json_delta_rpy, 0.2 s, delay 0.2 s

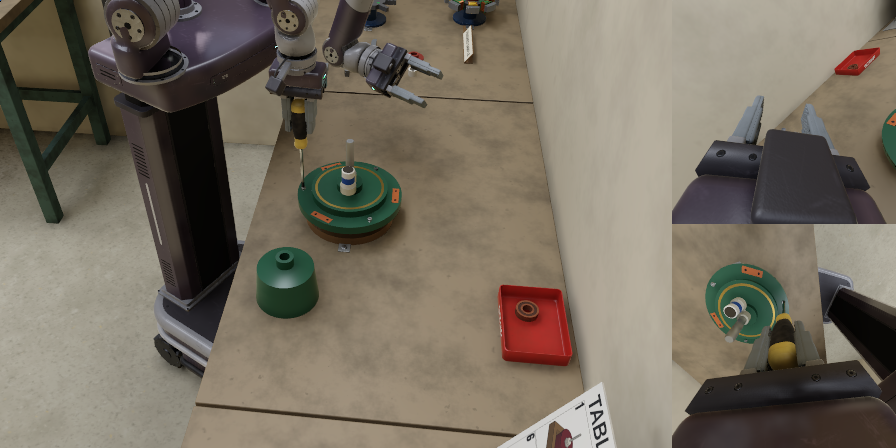R 325 -87 221, -1 1 -100, -91 -41 1, 30. L 450 173 214, 100 -4 -7, -7 -76 -65, 56. Base. Camera 1014 -917 944, -44 60 -67, 81 59 -1

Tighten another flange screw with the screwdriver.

{"right": {"position": {"x": 0.2, "y": 0.6, "z": 0.0}, "rotation": {"roll": 0.0, "pitch": 0.1, "yaw": 25.0}, "grip": 0.22}}
